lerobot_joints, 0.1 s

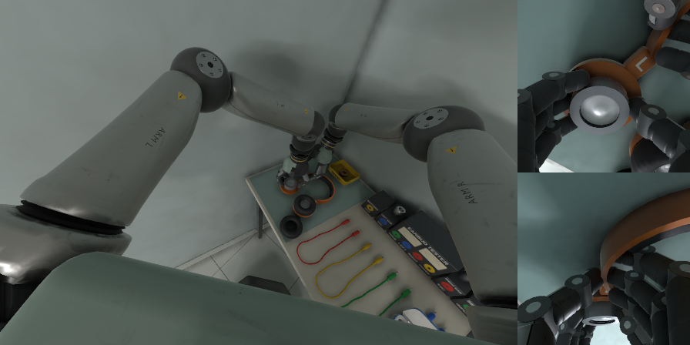R joints 95 6 -140 49 -47 62 -83, 612 -103 26, -35 30 -89, -66 -75 0, 0, tips 0 -8 144, 23 13 143, 0 8 146, -23 10 146. L joints 104 -7 -129 76 -54 23 -109, 553 -41 37, -1 1 -100, -25 -97 -1, 46, tips 0 29 144, 23 -21 145, 0 -34 147, -23 -29 146. Torso joints 708. Base. Camera 130 13 625, 60 12 -79, 19 -98 0
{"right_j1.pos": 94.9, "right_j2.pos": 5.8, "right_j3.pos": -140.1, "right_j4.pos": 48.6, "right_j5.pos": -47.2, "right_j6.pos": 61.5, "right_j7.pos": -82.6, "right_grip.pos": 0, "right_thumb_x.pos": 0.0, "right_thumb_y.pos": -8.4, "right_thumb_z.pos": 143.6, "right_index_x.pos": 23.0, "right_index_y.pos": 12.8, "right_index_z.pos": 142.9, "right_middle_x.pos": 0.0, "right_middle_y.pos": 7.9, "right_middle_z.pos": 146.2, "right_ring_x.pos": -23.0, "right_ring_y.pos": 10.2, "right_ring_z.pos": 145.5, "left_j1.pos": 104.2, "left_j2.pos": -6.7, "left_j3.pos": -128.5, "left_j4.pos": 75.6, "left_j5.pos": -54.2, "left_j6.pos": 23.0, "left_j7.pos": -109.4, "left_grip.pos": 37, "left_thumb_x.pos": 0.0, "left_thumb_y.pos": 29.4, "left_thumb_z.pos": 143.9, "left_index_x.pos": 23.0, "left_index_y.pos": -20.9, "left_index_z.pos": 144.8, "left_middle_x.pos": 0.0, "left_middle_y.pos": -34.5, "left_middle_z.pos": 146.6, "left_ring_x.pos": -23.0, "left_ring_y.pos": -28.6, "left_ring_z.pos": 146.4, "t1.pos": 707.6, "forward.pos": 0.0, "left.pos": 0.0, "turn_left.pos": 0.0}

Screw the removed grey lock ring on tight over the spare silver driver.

{"right_j1.pos": 94.6, "right_j2.pos": 6.1, "right_j3.pos": -139.9, "right_j4.pos": 48.8, "right_j5.pos": -47.1, "right_j6.pos": 60.5, "right_j7.pos": -82.5, "right_grip.pos": 0, "right_thumb_x.pos": 0.0, "right_thumb_y.pos": 19.9, "right_thumb_z.pos": 126.3, "right_index_x.pos": 23.0, "right_index_y.pos": 0.0, "right_index_z.pos": 137.0, "right_middle_x.pos": 0.0, "right_middle_y.pos": -15.9, "right_middle_z.pos": 132.5, "right_ring_x.pos": -23.0, "right_ring_y.pos": -8.6, "right_ring_z.pos": 136.7, "left_j1.pos": 104.5, "left_j2.pos": -6.3, "left_j3.pos": -128.8, "left_j4.pos": 76.4, "left_j5.pos": -53.3, "left_j6.pos": 23.3, "left_j7.pos": -126.4, "left_grip.pos": 25, "left_thumb_x.pos": 0.0, "left_thumb_y.pos": -6.5, "left_thumb_z.pos": 128.0, "left_index_x.pos": 23.0, "left_index_y.pos": -9.7, "left_index_z.pos": 141.3, "left_middle_x.pos": 0.0, "left_middle_y.pos": -6.7, "left_middle_z.pos": 139.4, "left_ring_x.pos": -23.0, "left_ring_y.pos": -7.0, "left_ring_z.pos": 140.0, "t1.pos": 708.5, "forward.pos": 0.0, "left.pos": 0.3, "turn_left.pos": 0.0}
